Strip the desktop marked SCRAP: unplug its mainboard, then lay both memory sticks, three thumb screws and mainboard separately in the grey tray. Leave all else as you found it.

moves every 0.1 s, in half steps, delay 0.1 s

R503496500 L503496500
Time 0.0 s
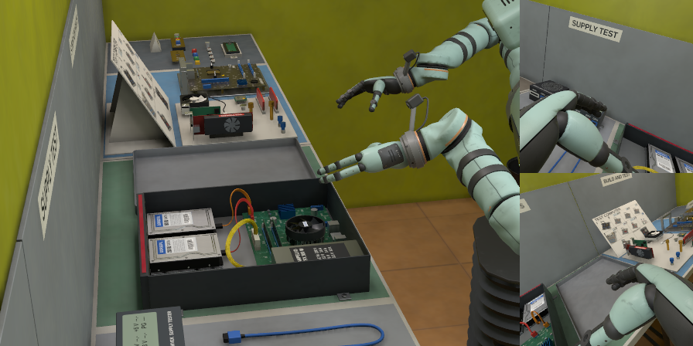C524 R553673732437544437433508573081t513490603i518589604m503590605e654642787 L532652598432546557565504575081t513510603i518411604m503411605e604659526

R503492500 L504492499
R504482499e500488500 L504484499e510476499
R504472499e499472498 L504472499e519452497
R506462500500500503500e500456497 L509460498500500503500e523436499
R506454500e499446496 L509454498e523428499
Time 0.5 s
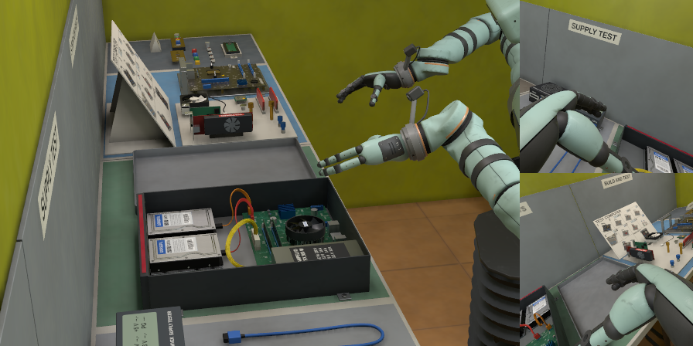C524 R553667732436544437432508573081t513490603i518589604m503590605e655637787 L532646598431545557565504575081t513510603i518411604m503411605e607649526

R504446499e499438493 L504446499e523416502
R503446500e501436492 L502448499e524414503
R500454500e499436490 L502454499e518426503
R500458500e498436489 L502458499e511444501
R501458502e498434489 L502458496e503460500
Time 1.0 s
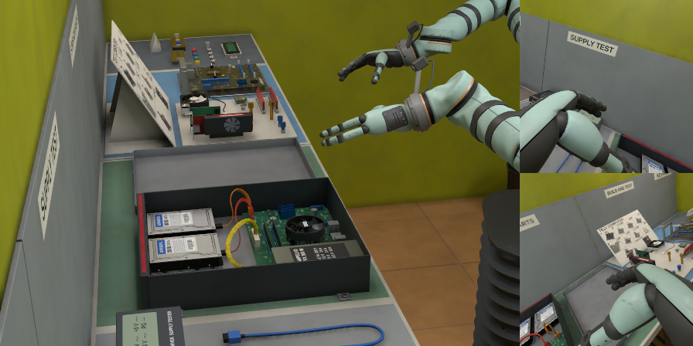C524 R553653732436543437432508573081t513490603i518589604m503590605e656620785 L533633598431545557565505575081t513510603i518411604m503411605e613629527

R503458500e499428487 L503458497e494472500
R503454500e498426486 L503456500e490476501
R503454500e498432486 L502454499e491478502
R502458499e498444491 L502460499e493480501
R502460499e498454494 L500462500e494478502
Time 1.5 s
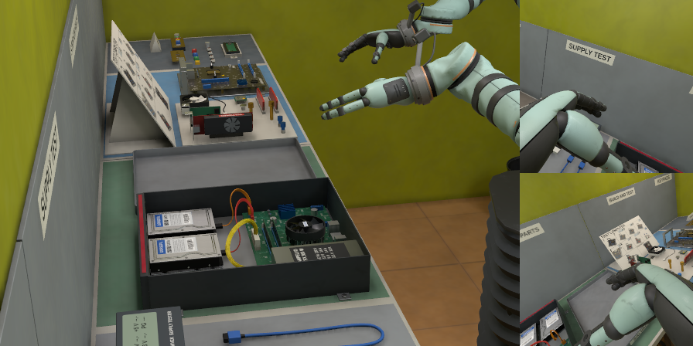C524 R553642731436543437432508573081t513490603i518589604m503590605e656602782 L533622597431545557566504575081t513510603i518411604m503411605e612621527

R501460502e499458496 L501458502e494474502
R501460502e500462497 L503460500e494474502
R503460500e499462498 L503462500e497476503
R502458499e499460498 L502458499e495472504
R500456500e499456496 L502456499e495470504
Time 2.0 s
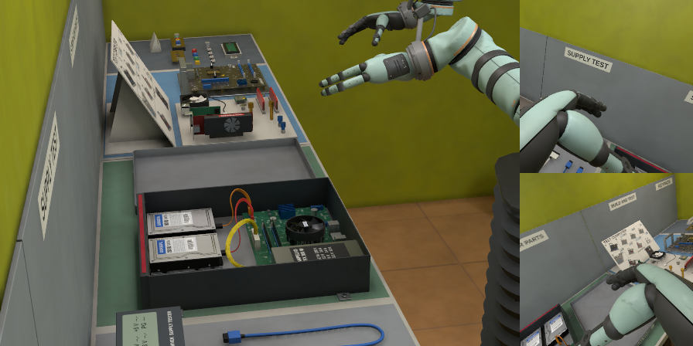C524 R553632732436544437432508573081t513490603i518589604m503590605e656594781 L532612598431545557566504575081t513510603i518411604m503411605e611615527

R501462502502500499500e500462497 L500464500e495472504
R503466500e499466498 L500466500502500499500e495474504
R500468500e496462498 L500466500e497474503
R500474500e495464497 L501476502e498478501
R503486500499500498500e496480498 L503488500e498490501
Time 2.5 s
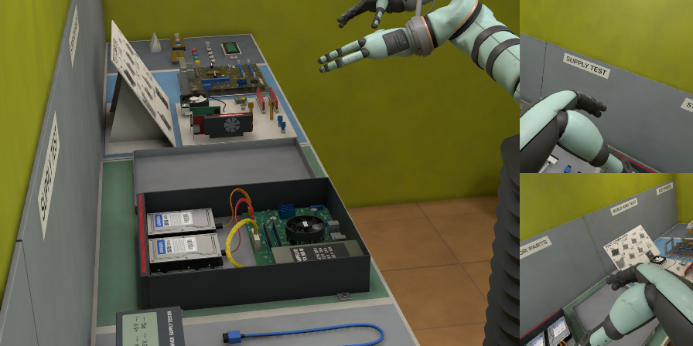C524 R553622732436544437432508573081t513490603i518589604m503590605e655581780 L532602598432545557565504575081t513510603i518411604m503411605e610606528

R503496500 L502496499499500498500e499502498
L502496499
hold
hold
hold
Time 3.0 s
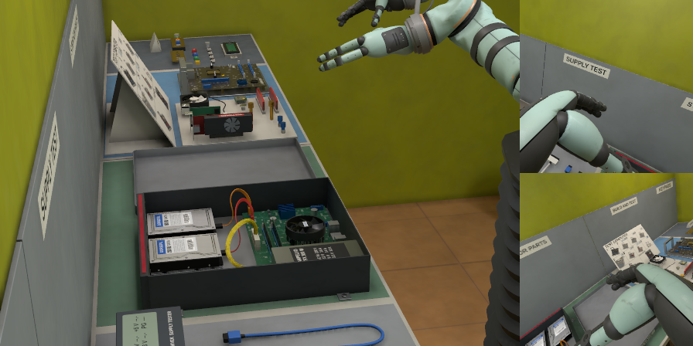C524 R553623732437545437433509573081t513490603i518589604m503590605e655580780 L531602598432546557566503575081t513510603i518411604m503411605e610606528

B504501503
B514503514
B527507528
B540511540
B549514548
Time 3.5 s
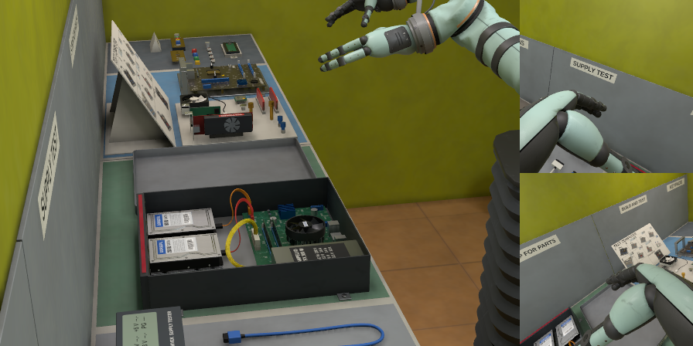C524 R543621725440544433428508569081t513490603i518589604m503590605e643580779 L530601590428545553561504579081t513510603i518411604m503411605e609606525

B553515553
B553515553
B549514548
L518490500500500503500 B540512540
B527508528
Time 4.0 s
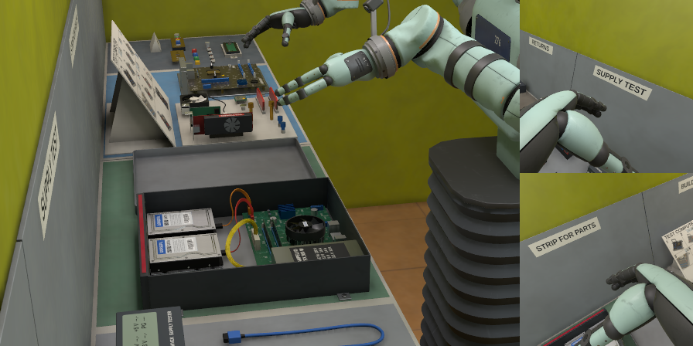C524 R498623694455545423416509554081t513490603i518589604m503590605e591580768 L511603558420546538545503589081t513510603i518411604m503411605e606606512

B513503514
hold
hold
hold
hold
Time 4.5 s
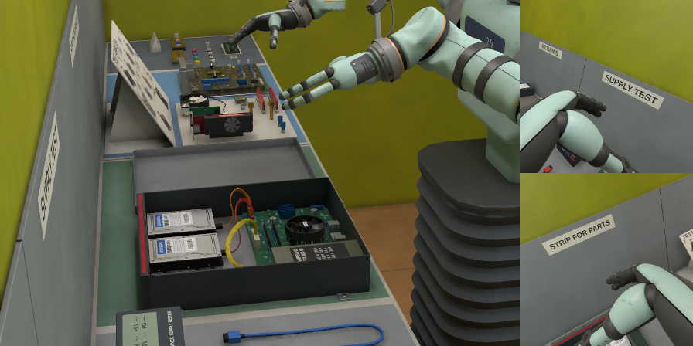C524 R494622688457544421414508551081t513490603i518589604m503590605e577580764 L513601553418545535541504591081t513510603i518411604m503411605e607605509

hold
hold
hold
hold
hold
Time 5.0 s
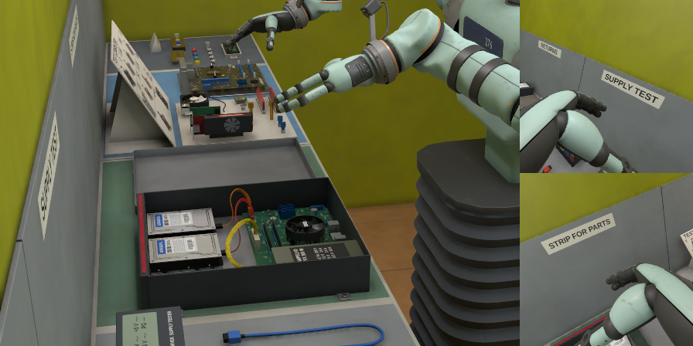C524 R492622687458545421414509551081t513490603i518589604m503590605e577580763 L511602552418546535541504591081t513510603i518411604m503411605e606606509

hold
R501498502
R500502506497502497500
R501506513493504492500
R506508522489508488500
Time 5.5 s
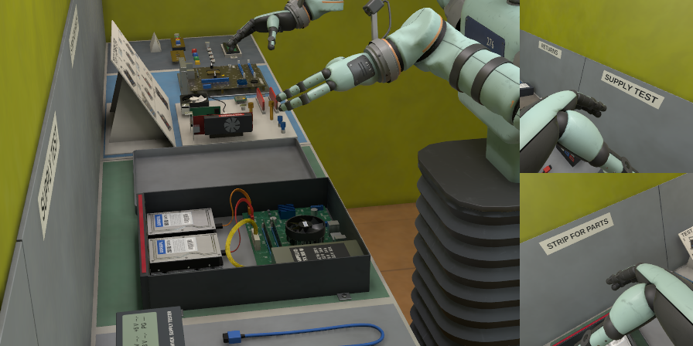C524 R493623688458544421415511551081t513490603i518589604m503590605e577580764 L511602553418546535541504591081t513510603i518411604m503411605e606606509

R509510532486510483500
R512512538482512479500
R513516542473516476500
R516518542466518474500
R517518544461520470500
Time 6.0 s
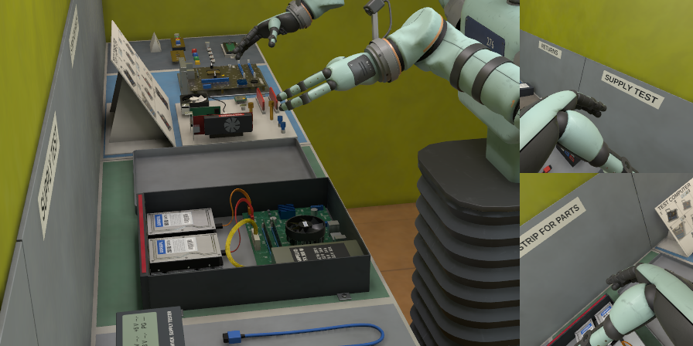C524 R495628699455535418428541556081t513490603i518589604m503590605e585583768 L511602553418546535541504591081t513510603i518411604m503411605e606606509

R518516542452520470500
R519514540444522469500e534526521
R519514537435526469500e534540521
R515512532427528471500e534546521
R509510529421528471500e533552519
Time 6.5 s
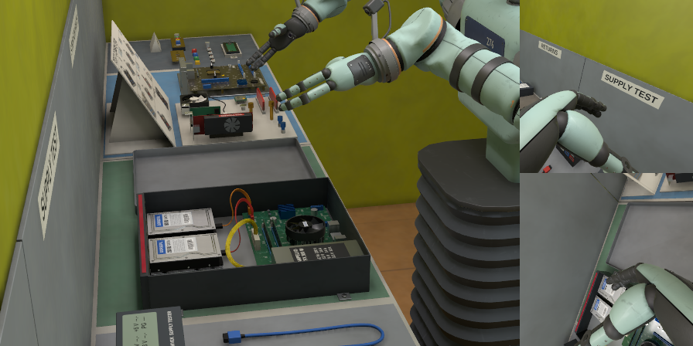C524 R499631709444506417455582536081t513490603i518589604m503590605e593590773 L511602553418546535541504591081t513510603i518411604m503411605e606606509

R502510527414530472500e527558516
R498512525410534473500e526568514
R493518525407536473500e515576508
R487530522404536470500e510580505
R482546516403536465500
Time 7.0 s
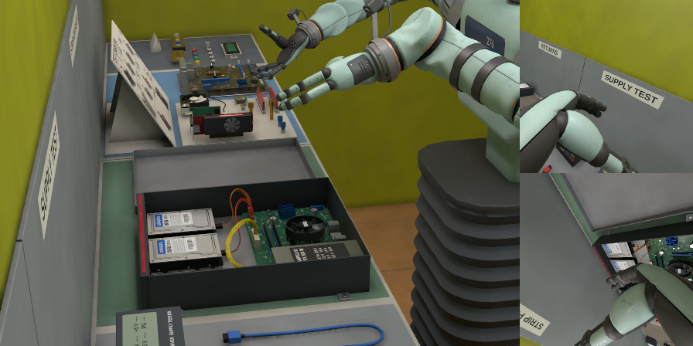C524 R496636718415465459484589457081t513490603i518589604m503590605e600612777 L511602553418546535541504591081t513510603i518411604m503411605e606606509

R481562503406536460500
R483578486410534454500e480580486
R484590469414530447500e473586478
R485594452422528444500e462578472
R481582442432528443500e451566468
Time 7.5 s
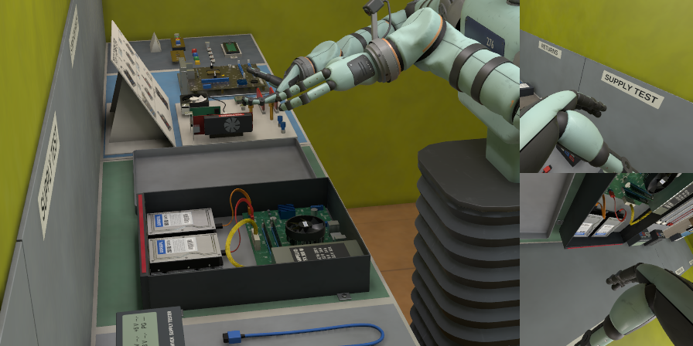C524 R490657716401492507490539408081t513490603i518589604m503590605e596632774 L511602553418546535541504591081t513510603i518411604m503411605e606606509

R476566442443528444500e443556465
R476552442454526444500e437546462
R482540431461520444500e433538457
R495534419468510443500e434530454
R510526409475500444500e434522454
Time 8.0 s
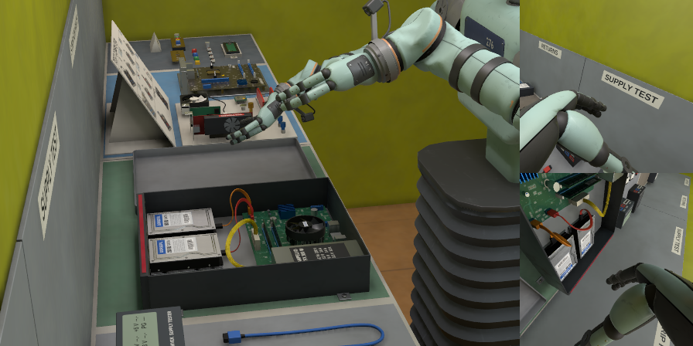C524 R484676698416551520477502403081t513490603i518589604m503590605e581649762 L511602553418546535541504591081t513510603i518411604m503411605e606606509

R522518404481492448500e435516453
R532508400485484449500e438510453
R539498405489480454500e444504454
R544492416493478461500e452502457
R543488428495476467500e459500462
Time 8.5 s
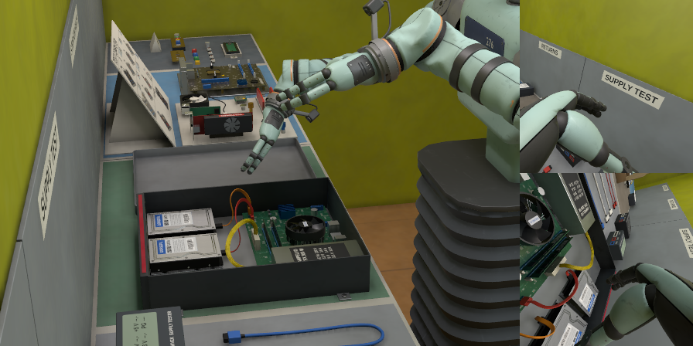C524 R493681671448585504489497401081t513490603i518589604m503590605e564653749 L511602552418546535541504591081t513510603i518411604m503411605e606606509

R541486440495478473500e463498466
R537484451497480479500e471498473
R531486462498484483500e476498476
R521488476498488489500e483496483
R515492487499492493500e491498489
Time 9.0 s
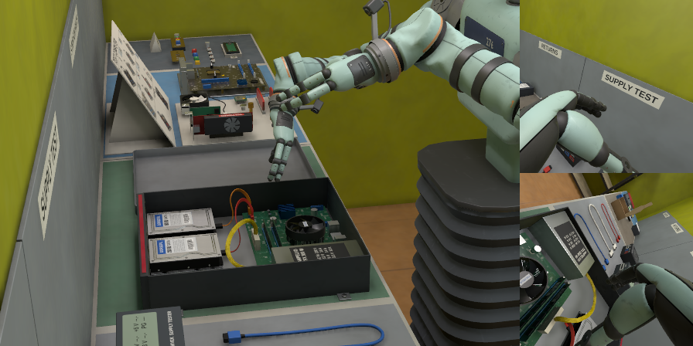C524 R504678655469595494507496400081t513490603i518589604m503590605e554653739 L511602552418546535541504591081t513510603i518411604m503411605e606606509

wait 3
R501498502
hold
hold
R503496503
hold
hold
R497518500t500501501i500499501m500498500
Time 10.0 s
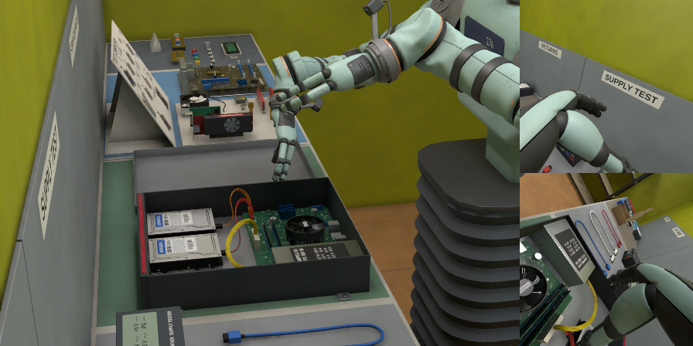C524 R505677655470595493509496400081t513490603i518589604m503590605e554652739 L511602552418546535541504591081t513510603i518411604m503411605e606606509

R492540499t500505501i500495501m500495500
R489554499t500504501i500495501m500495500
R489562499t500508501i500496500m500495500
R490552498i500500499m500495500
R494536500i500502499m500495500
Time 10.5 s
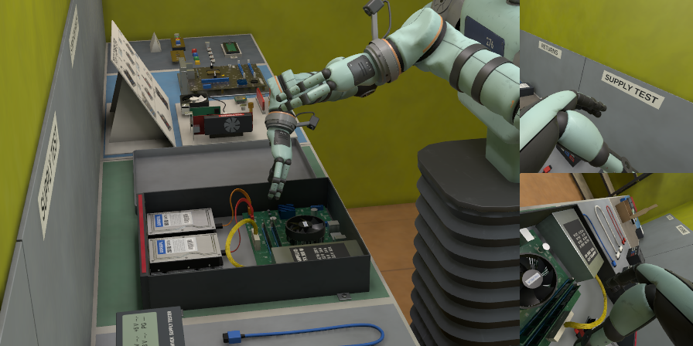C524 R502689654470595493509496400075t513495604i518581607m503584605e556658736 L511602552418546535541504591081t513510603i518411604m503411605e606606509

R498518501t500501500i500503498
Ri500503498
Ri500505498
Rt500512501i501500500m500496500
Rt499500500i500506498m499500500
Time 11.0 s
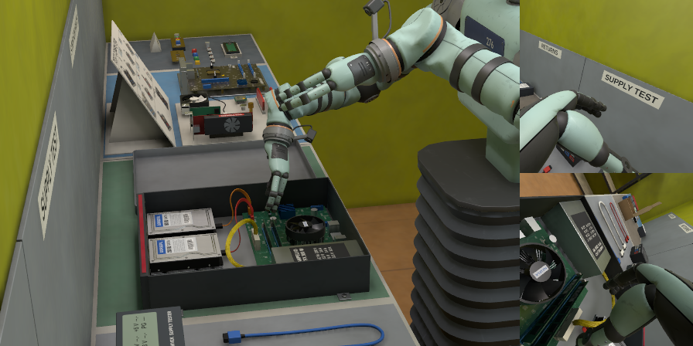C524 R501695654470595493509496400068t513499605i517579607m504580605e557660735 L511602552418546535541504591081t513510603i518411604m503411605e606606509

Rt500498499i500503498m500501500
R494508500t500497499i500499498m500499500
R482526497497502500500t501513500i500498500m500494500
R475542495496504498500t500501500i500506498m500498500
R472552495499504498500i500502499
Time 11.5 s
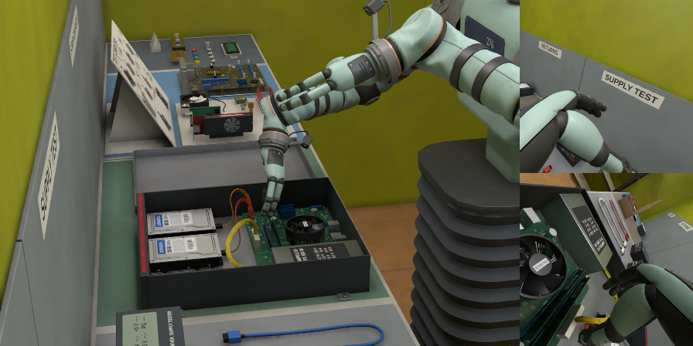C524 R498699654470595492508494400058t513506605i517578607m503576605e557661733 L511602552418546535541504591081t513510603i518411604m503411605e606606509

R476554497499502498500
R483548499499502498500
R492540499t500501500i500498500
R498534501t500499500i500498500
R500524503
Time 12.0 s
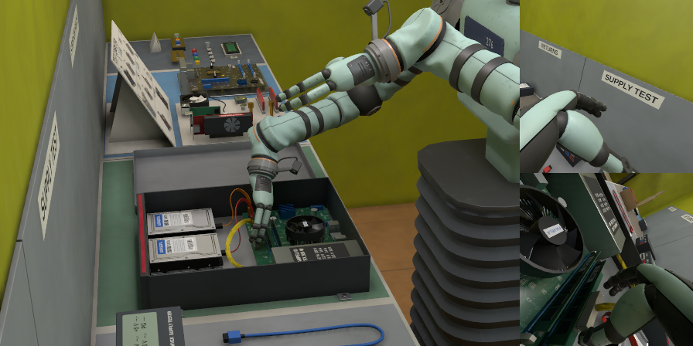C524 R493713653472596492506493400063t513502605i517579606m503577605e557665725 L511602552418546535541504591081t513510603i518411604m503411605e606606509

Rt500499500
hold
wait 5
Rt500505500i500496500m500494500
Rt500510500i500490500m500489500
Rt500511500i500490500m500488500
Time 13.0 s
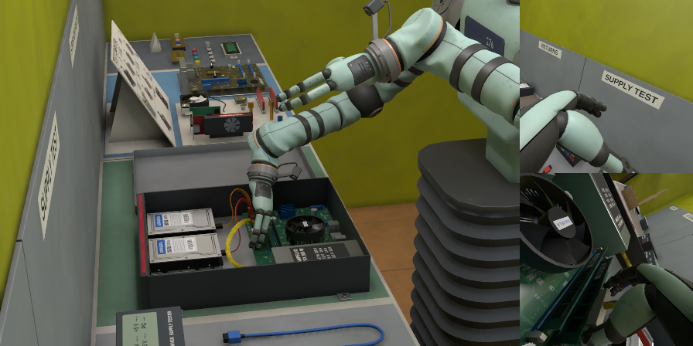C524 R493716653472596492506494400062t513502605i517577606m503576605e557665724 L511602552418546535541504591081t513510603i518411604m503411605e606606509

Rt500511500i500490500m500488500
Rt500498500i500502500m500488500
Rt501518498i500489499m500496499
Rt503537490i500476495m500493497
Rt506551478i499465489m501490494
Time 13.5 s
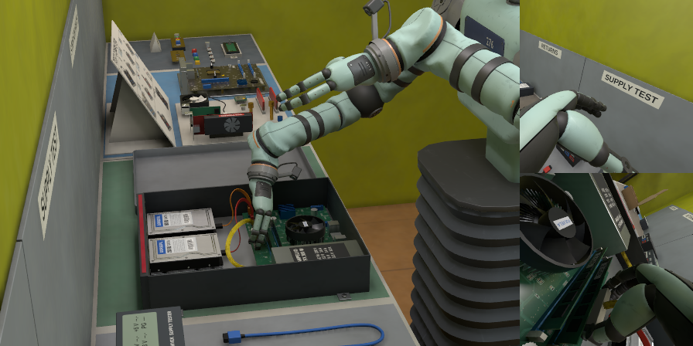C524 R493716653472596492506494400042t512509605i518570606m503558605e557665724 L511602552418546535541504591081t513510603i518411604m503411605e606606509

Rt506549479
Rt507550476i500460486m500490497
Ri502459486m500493499
Rt507550475
Ri500459485m501498499
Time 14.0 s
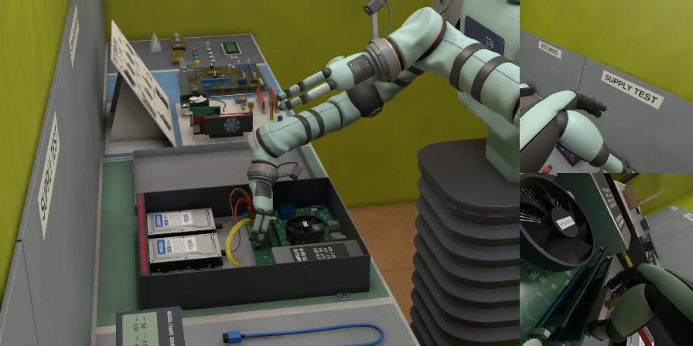C524 R493716653472596493506494400035t512513605i517571606m503549601e557665724 L511602553418546535541504591081t513510603i518411604m503411605e606606509

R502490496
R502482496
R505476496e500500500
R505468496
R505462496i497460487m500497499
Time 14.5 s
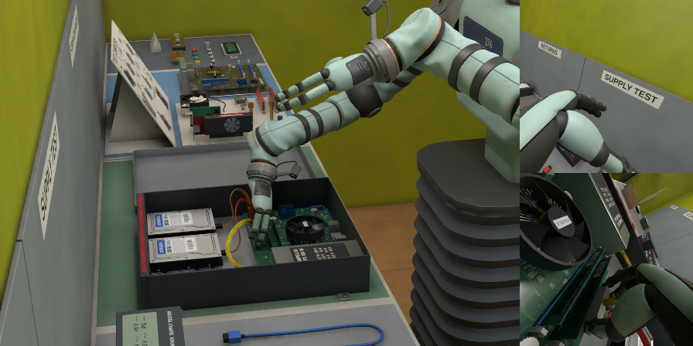C524 R492715653472596493505494400034t513513605i520571606m504548601e558666725 L510602553418546535541504591081t513510603i518411604m503411605e606606509

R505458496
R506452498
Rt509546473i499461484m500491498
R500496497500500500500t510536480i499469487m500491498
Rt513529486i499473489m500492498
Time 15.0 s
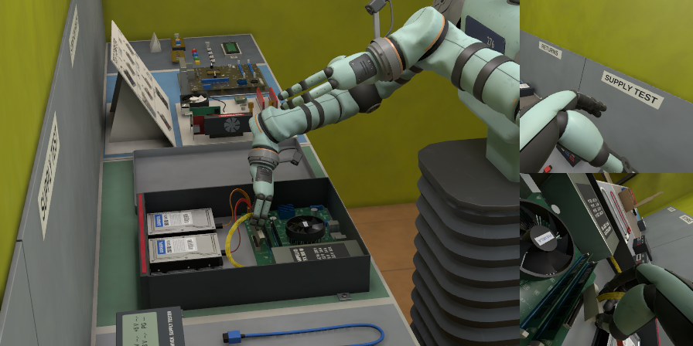C524 R493707653471595493506494400008t499531599i518556605m504547602e556664726 L512602553418545535541504591081t513510603i518411604m503411605e606606509

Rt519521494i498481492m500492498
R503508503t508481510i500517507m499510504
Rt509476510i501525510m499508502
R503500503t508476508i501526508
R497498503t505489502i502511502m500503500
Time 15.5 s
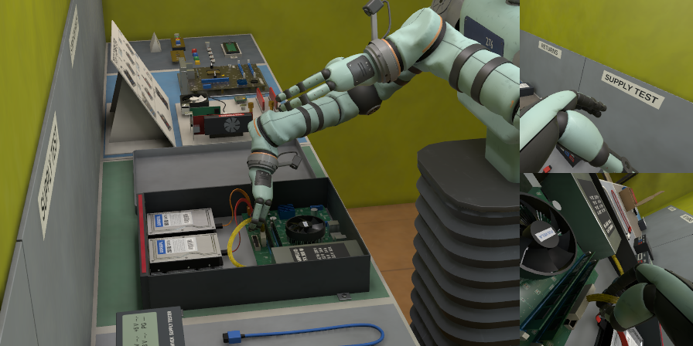C524 R493709653471596492505494400005t509533602i516549604m504552605e557664726 L511602552418546535541504591081t513510603i518411604m503411605e606606509

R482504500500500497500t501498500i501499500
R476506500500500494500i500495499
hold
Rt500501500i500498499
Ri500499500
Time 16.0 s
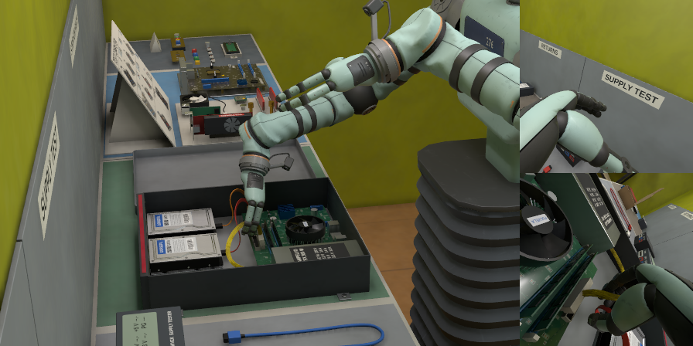C524 R489710652474596493505494400020t513523605i518556605m504555605e554663723 L511602552418546535541504591081t513510603i518411604m503411605e606606509

Rt500498500i500501500m500502500
R511496501500500497500t500493500i500507500m500508500
R520494501502498493500t500487500i500513500m500513500
R524492500503498492500t500483500i500517500m500517500
R526492499503498492500t500484500i500516500m500516500
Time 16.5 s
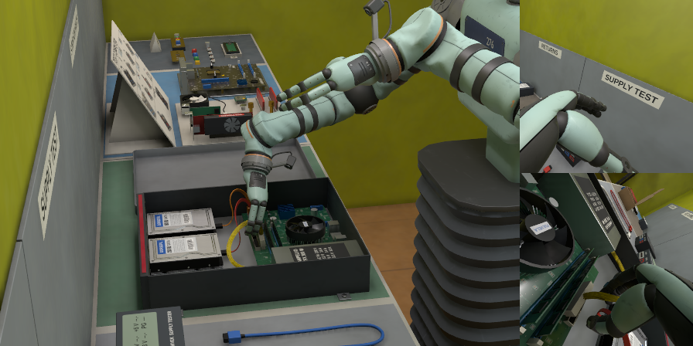C524 R491710653476597493506494400032t513517605i518562605m504562605e554663724 L511602552418546535541504591081t513510603i518411604m503411605e606606509

R517496501m500510500
R507496502
hold
hold
R501508502
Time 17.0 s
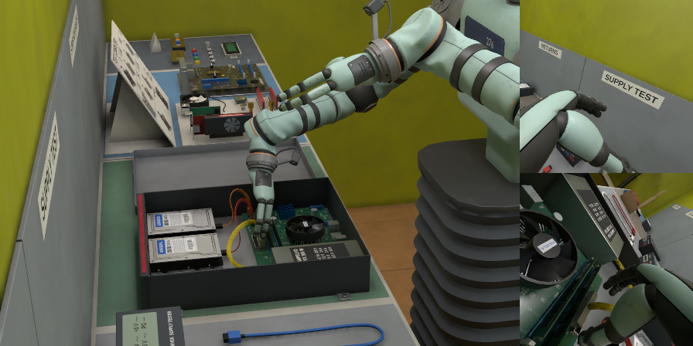C524 R495709652480598495507496400063t513501605i518577605m503577605e554662725 L511602552418546535541504591081t513510603i518411604m503411605e606606509

R504520502
R506522500
R504518502
R504510502
hold
